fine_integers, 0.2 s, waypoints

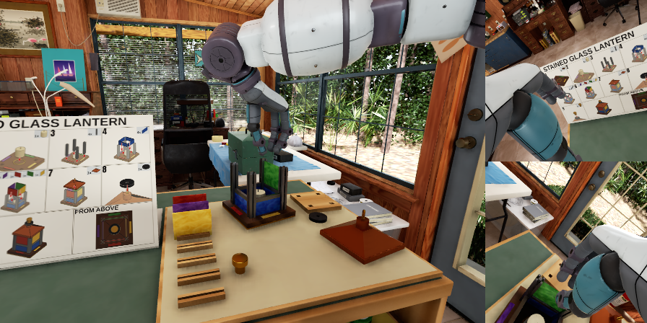R 797 -392 183, 1 -7 -100, -4 -100 7, 14, tips 21 41 153, 33 75 155, 9 75 155. L 739 171 348, 0 0 -100, -100 0 0, 119, tips 22 14 152, 30 -130 154, 6 -130 154. Base. Camera 319 20 311, 79 -55 -26, -57 -82 0
79699,-39179,18286,30701,-655,238,1374,2139,4111,15308,3335,7537,15466,864,7513,15454,73941,17087,34827,22215,-22207,-3,11900,2150,1358,15193,2991,-12960,15360,581,-13014,15447,0,0,0

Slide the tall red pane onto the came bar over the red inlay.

81419,-34248,19059,30490,3681,328,1407,2155,4097,15308,3334,7517,15467,862,7491,15454,73995,17042,34814,22213,-22208,-4,11900,2150,1358,15193,2991,-12960,15360,582,-13014,15447,37,43,8
